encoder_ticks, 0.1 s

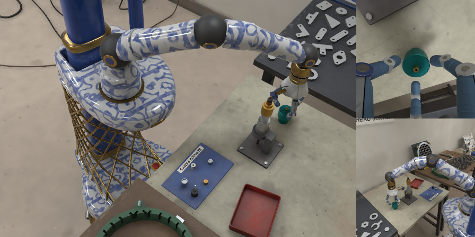R joints -32 56 30 67 -27 64 -80, 459 434 75, -1 1 -100, -78 62 1, 56, tips 0 -37 147, 31 18 146, -31 18 146. Torso joints 499. Base. Camera 983 -475 1213, -49 39 -78, 60 80 2
1688,2687,2386,2806,1743,2773,1141,56,0,-37,147,31,18,146,-31,18,146,499,0,0,2048

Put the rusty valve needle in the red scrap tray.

1689,2652,2393,2780,1763,2834,1152,58,0,-37,146,32,18,146,-32,19,146,499,0,0,2048
